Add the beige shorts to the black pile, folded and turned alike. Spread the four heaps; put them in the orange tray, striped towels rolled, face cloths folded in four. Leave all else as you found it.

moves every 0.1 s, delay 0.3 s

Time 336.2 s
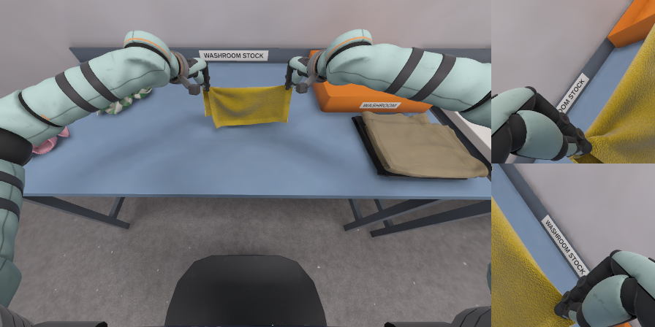C558 R531576365489595529465469588000t510538603i517534602m502546606e605540287 L470577363512595528465531412000t510462604i517468601m503455607e396553288 E500546

hold
hold
hold
hold
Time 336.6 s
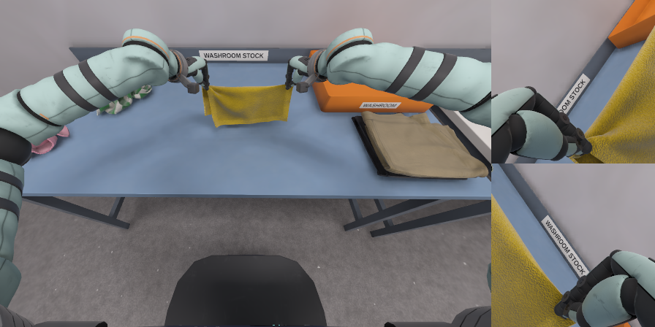C558 R531576365488595529465469588000t510538603i517534602m502546606e605540287 L470576363512595529465531412000t510462604i517468601m503455607e396553288 E500546

hold
hold
R500498499
hold
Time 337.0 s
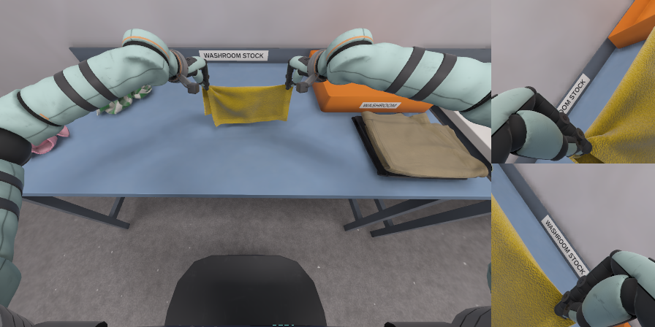C558 R531576365489595529465469588000t510538603i517534602m502546606e605540287 L469576363512595529465531412000t510462604i517468601m503455607e396553288 E500546

hold
hold
hold
hold
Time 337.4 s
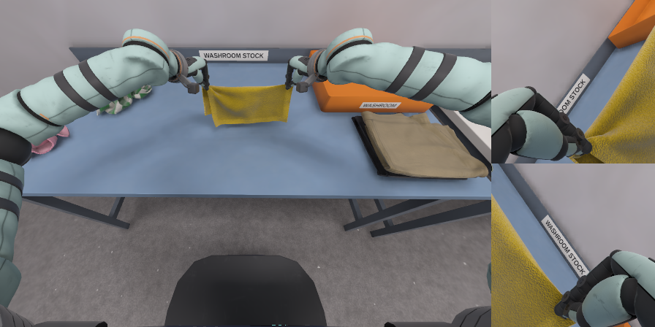C558 R531576365489595529465469588000t510538603i517534602m502546606e605540287 L470576363512595529465531412000t510462604i517468601m503455607e396553288 E500546

hold
hold
hold
hold
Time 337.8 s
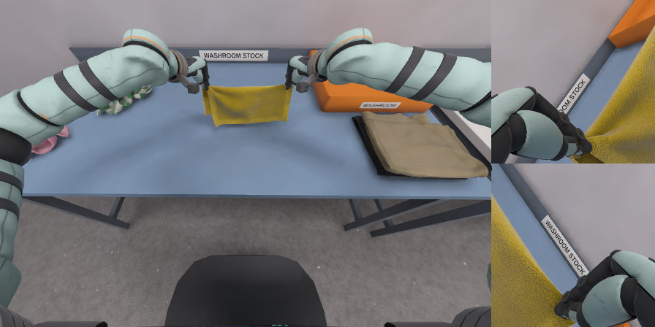C558 R531576365489595529465469588000t510538603i517534602m502546606e605540287 L469576363512595529465531412000t510462604i517468601m503455607e396553288 E500546

hold
hold
hold
hold
